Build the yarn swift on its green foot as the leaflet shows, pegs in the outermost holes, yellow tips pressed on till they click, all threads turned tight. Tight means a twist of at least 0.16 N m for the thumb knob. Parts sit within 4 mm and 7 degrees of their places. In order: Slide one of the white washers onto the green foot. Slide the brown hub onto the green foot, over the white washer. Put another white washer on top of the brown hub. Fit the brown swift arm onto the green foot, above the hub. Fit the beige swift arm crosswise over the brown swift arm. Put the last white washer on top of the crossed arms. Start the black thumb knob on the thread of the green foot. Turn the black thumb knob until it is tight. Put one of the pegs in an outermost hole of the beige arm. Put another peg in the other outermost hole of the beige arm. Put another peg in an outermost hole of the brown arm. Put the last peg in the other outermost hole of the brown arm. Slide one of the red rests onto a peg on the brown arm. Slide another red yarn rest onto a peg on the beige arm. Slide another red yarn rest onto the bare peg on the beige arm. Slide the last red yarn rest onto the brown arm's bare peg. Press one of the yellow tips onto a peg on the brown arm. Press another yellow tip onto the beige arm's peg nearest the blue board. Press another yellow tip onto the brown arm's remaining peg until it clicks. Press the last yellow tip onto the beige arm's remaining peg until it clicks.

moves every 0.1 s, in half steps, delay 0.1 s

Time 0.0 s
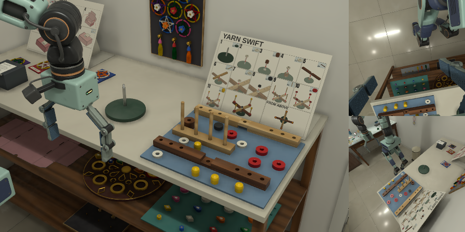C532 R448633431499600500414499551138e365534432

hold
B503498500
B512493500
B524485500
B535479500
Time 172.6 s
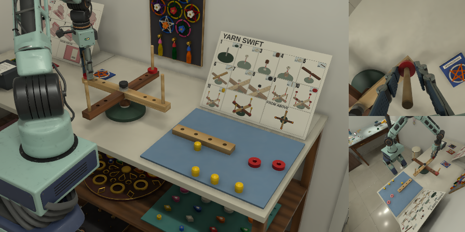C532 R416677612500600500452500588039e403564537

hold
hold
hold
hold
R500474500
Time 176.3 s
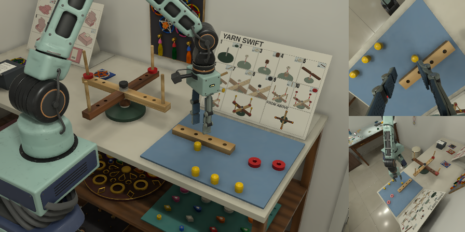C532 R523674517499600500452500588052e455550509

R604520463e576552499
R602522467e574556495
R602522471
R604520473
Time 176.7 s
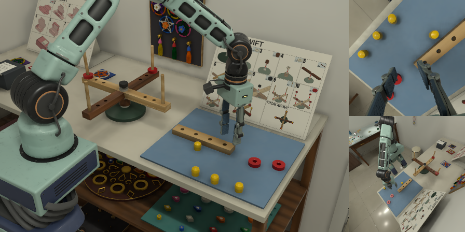C532 R545679510499600500452500588052e472562509

R605520475
R605522477
R601522479
R579526485
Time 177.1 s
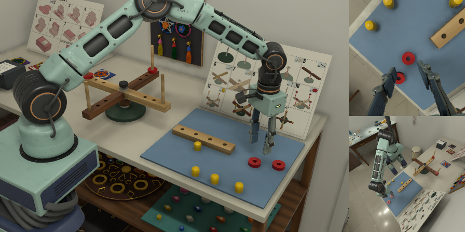C532 R568684504499600500452500588052e488578505

R552528493
R526518498
hold
hold
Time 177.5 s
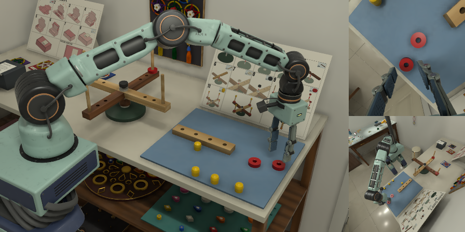C532 R580689502499600500452500588052e497592500

hold
hold
R500500500
R500512500
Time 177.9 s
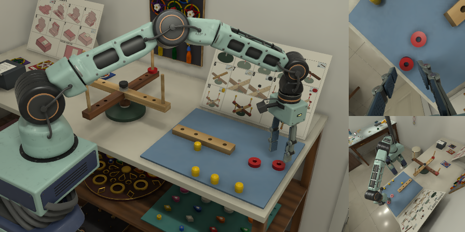C532 R580689502500600500452500588052e497591500

R502532500
R504546500
R502546500
R500532500
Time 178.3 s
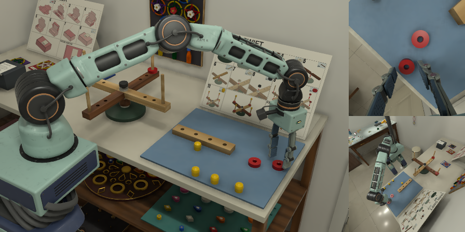C532 R581696502500600500452500588052e498595500

R500516500
hold
hold
R498498500500500500482
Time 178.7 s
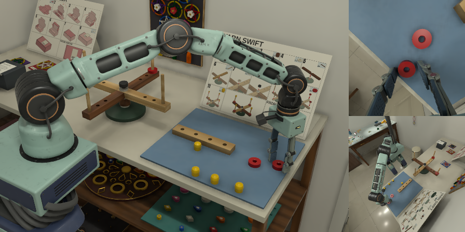C532 R581699502500600500452500588052e499597500

hold
hold
hold
hold
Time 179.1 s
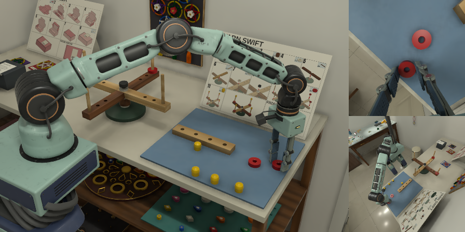C532 R581699502500600500452500588039e499597500

hold
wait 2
R496478504
R487456511
R464440526
